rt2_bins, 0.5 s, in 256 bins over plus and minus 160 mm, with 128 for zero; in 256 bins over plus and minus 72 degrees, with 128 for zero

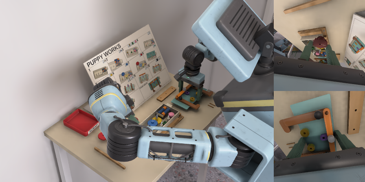R 471 -137 32, -1 -1 -100, 100 1 -1, 85. L 524 197 89, -24 -44 -86, 88 -47 -1, 38. Base. Camera -161 980 1068, 50 -59 -63, -77 -64 -1

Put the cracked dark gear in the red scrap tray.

0 128 128 128 128 128 128 80 194 178 122 128 128 169 187 128 128 128
